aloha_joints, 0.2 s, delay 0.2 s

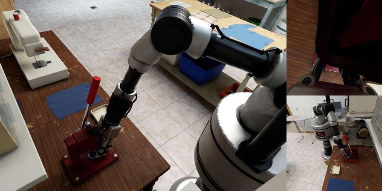R joints -40 71 92 85 18 -133, 399 409 49, 0 40 -91, 100 0 0, 35. Torso joints 221. Camera -9 581 785, 53 -50 -69, -61 -78 10
[-0.690, 1.241, 1.600, 1.488, 0.319, -2.315, 0.29, 0.221]

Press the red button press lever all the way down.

[-0.650, 1.146, 1.706, 1.485, 0.330, -2.353, 0.35, 0.221]
